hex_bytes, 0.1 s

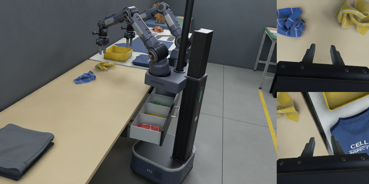R -33 641 2384, 0 100 0, 55 0 84, 42. L -241 641 2100, 0 100 0, 54 0 84, 39. Base. Camera 1633, 3 42 91, 100 -8 0

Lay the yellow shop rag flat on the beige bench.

8008008008008008009F5800800800800800800A4F8008007F9
